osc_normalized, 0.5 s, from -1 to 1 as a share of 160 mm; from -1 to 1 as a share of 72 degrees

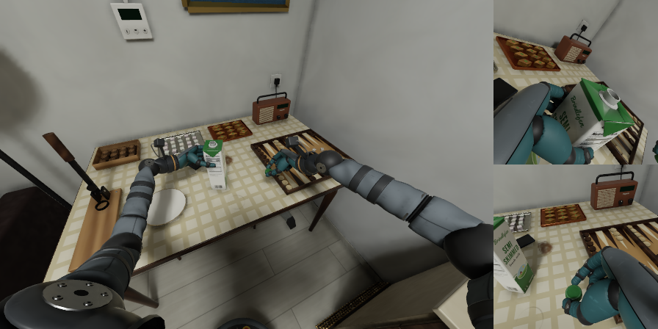R 553 109 167, -16 60 -78, 97 26 1, 12, tips 16 28 124, 15 66 125, 6 44 65, -10 41 58, -21 41 53. L 547 332 158, 33 -89 -31, -94 -35 0, 62, tips 15 -10 124, 21 -87 125, 4 -87 125, -13 -87 122, -28 -83 109. Camera 134 32 580, 69 27 -68, 36 -93 0

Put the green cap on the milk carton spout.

[-0.186, 0.178, 0.560, 0.000, 0.003, 0.273, 1.00, 0.000, 0.000, 0.000, 0.000, 0.000, 0.000, 0.000, 0.000, 0.000, 0.000, 0.000, 0.000, 0.000, 0.000, 0.000, -0.069, -0.153, 0.037, 0.008, -0.031, 0.000, 0.02, 0.011, -0.005, -0.001, 0.000, 0.000, 0.000, 0.000, 0.000, 0.000, 0.000, 0.000, 0.000, 0.000, 0.000, 0.000]
